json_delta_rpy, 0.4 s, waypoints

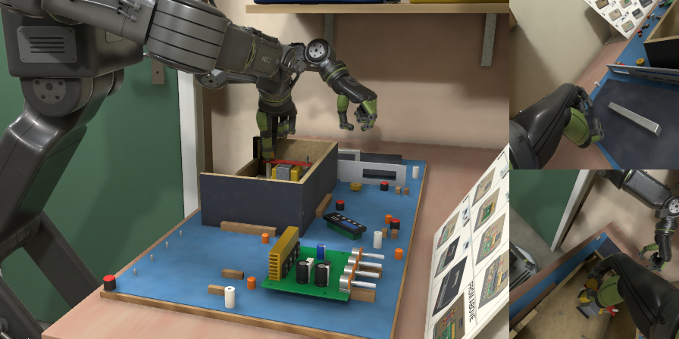R 389 22 90, -1 -1 -100, -4 100 -1, 16, tips 16 32 124, 24 63 126, 7 63 125, -10 40 60, -21 40 55. L 582 241 86, 13 -12 -98, -75 63 -17, 11, tips 18 -28 106, 18 -66 108, 6 -43 74, -10 -40 66, -22 -39 60. Base. Camera 500 -1087 390, -12 95 -29, 99 12 -1

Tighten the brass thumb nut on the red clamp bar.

{"right": {"position": {"x": 0.9, "y": -0.3, "z": -0.1}, "rotation": {"roll": 0.2, "pitch": -0.1, "yaw": -34.3}, "grip": 0.01, "thumb": {"thumb_x": 1.1, "thumb_y": 13.2, "thumb_z": -4.2}, "index": {"index_x": -1.9, "index_y": -9.5, "index_z": -2.8}, "middle": {"middle_x": -0.3, "middle_y": -8.6, "middle_z": -3.4}, "ring": {"ring_x": 0.0, "ring_y": 0.5, "ring_z": -2.6}, "little": {"little_x": -0.1, "little_y": -0.1, "little_z": -2.3}}, "left": {"position": {"x": 0.4, "y": -0.8, "z": -0.8}, "rotation": {"roll": 0.1, "pitch": 0.0, "yaw": 0.0}, "grip": 0.13, "thumb": {"thumb_x": 0.0, "thumb_y": 0.1, "thumb_z": 0.0}, "index": {"index_x": 0.4, "index_y": 0.7, "index_z": -0.1}, "middle": {"middle_x": 0.0, "middle_y": -0.1, "middle_z": 0.2}, "ring": {"ring_x": 0.0, "ring_y": -0.1, "ring_z": -0.1}, "little": {"little_x": 0.2, "little_y": 0.0, "little_z": 0.0}}, "base": {"forward": -0.2, "left": -0.9, "turn_left": 0.0}}
